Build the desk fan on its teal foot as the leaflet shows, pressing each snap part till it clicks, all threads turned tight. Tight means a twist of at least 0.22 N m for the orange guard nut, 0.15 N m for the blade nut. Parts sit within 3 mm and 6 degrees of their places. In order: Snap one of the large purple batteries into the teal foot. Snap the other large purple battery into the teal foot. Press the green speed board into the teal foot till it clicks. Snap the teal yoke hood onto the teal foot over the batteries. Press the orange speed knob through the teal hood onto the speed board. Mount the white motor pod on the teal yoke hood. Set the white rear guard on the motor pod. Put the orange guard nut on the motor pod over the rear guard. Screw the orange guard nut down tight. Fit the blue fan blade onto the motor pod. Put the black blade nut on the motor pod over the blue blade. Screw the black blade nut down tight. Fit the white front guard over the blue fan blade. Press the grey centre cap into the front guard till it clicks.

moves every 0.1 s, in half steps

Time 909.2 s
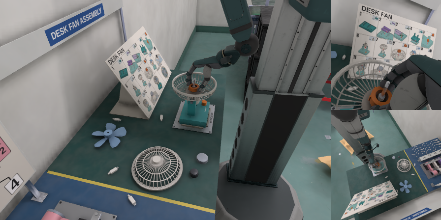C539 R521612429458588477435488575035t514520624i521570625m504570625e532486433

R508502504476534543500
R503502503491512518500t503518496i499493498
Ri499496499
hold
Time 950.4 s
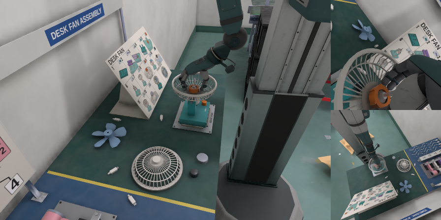C539 R520614429496598518400495506049t515515624i521579625m504578625e532477427

R506502488567430513500
R508506488566438521500
R507504492543464514500
R503502497515488506500
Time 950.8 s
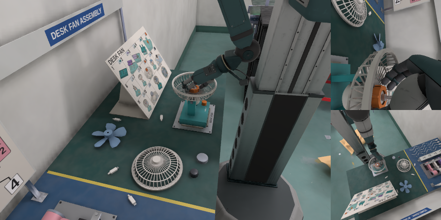C539 R520613428472581551408492461049t515515624i521579625m504578625e528488422

hold
hold
R500500500500500500500t500506500i500494500m500494500
Rt500502500i500499500m500499500
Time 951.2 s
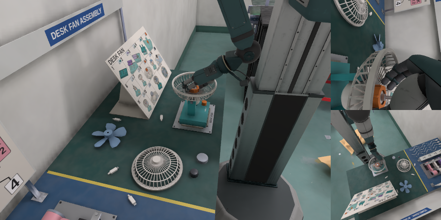C539 R520614428471581552408492461046t515516624i521577625m504577625e528489422

Rt501506500i500497500m500498500
R500498500494504499500t501510498i500495499m500499499
R495496504468526490500t501513498i500493499m501497499
R491496508444552481500
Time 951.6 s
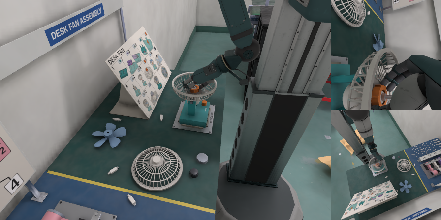C539 R521614428477586546405492469037t516521624i521574625m504574624e529486423

R490496510433566484500t500511499i499492499m500496500
R492496512435572493500i499491499m500496500
R494498512441574504500t501511498
R500498513446574513500t502513497i499490498m500496499
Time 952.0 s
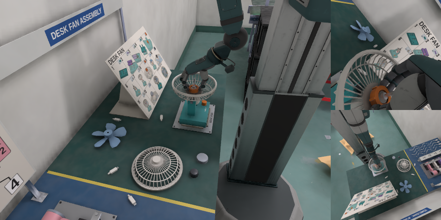C539 R520614428496600506403495523034t514522624i521571625m504571625e532476428

R506498511450572527500t502514497i500493498m500496499
R509500508453570541500
R511502507454566555500
R513502507458558562500i499490498
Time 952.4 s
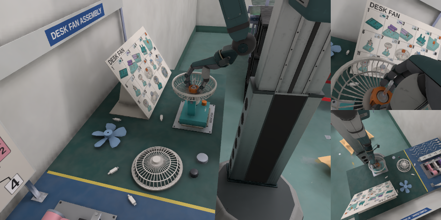C539 R520613429465591479430489571034t514522624i522572625m504571624e532487433

R511502504474534541500
R504502502490512516500t503513497i499496500m500495499
hold
hold
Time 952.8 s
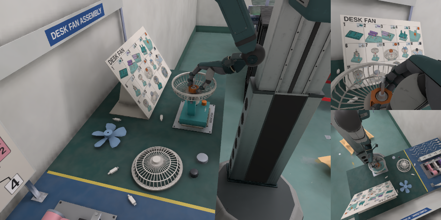C539 R521613429445580475444487582031t514523624i521568625m504571625e532497434

Rt502510498i500497499m500496499
Rt501503500i500499500m500499500
Rt500499500i500501500m500501500
Rt500497500i500504500m500503500
Rt500496500i500506500m500506500
Rt500494500i500510500m500506500
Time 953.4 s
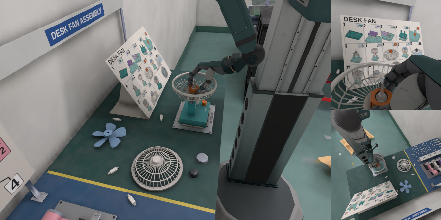C539 R521613429445580475444487582039t514519624i522571625m504574625e532497434

Rt501495500i500507500
Rt501497500
R500500500505496496500
R493500498520476471500
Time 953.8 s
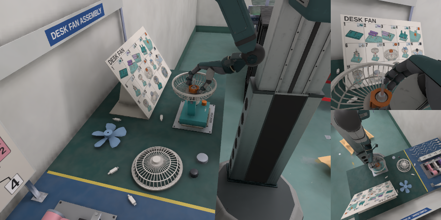C539 R521613429446581476443486581048t515515624i522578625m504578625e532497434

R487498497536452445500
R488496494543438442500
R492498493545432451500
R495498491548428464500
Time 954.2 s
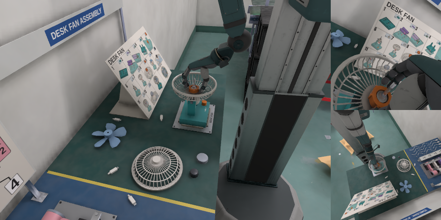C539 R520614429488599491412493547049t515515624i522578625m504578625e532479431

R497498490551426477500
R500500490555426489500
R503502487560428501500
R506502488565430514500
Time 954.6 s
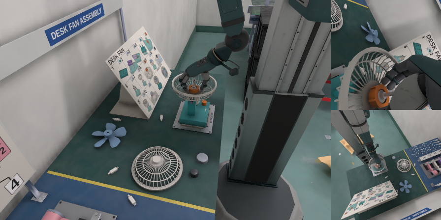C539 R520614429492595529401494491049t515515624i522578625m504578625e531478426

R508504488566438521500
R507504492544462516500
R503502497
hold
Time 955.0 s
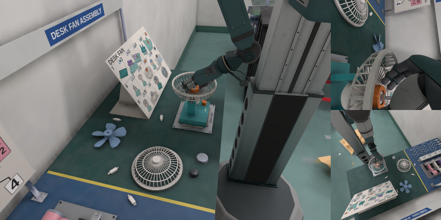C539 R520613428470580552409492460049t515515624i522578625m504578625e528489422

hold
Rt500507500i500495500m500494500
Rt500512500i500489500m500489500
Rt500502500i499500500m501500500
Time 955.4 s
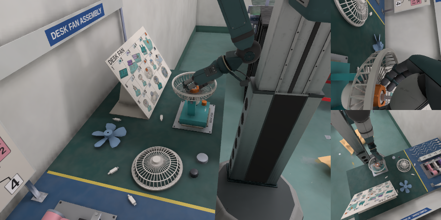C539 R521614428471580552409492460040t515518625i522574625m504573625e528489422

R498498501493504498500t500505499i499501500m500503500
R494498505468526490500t501510498i499497499m500503499
R492496509444552481500t501513497i500494499m500499499
R490494510433566484500
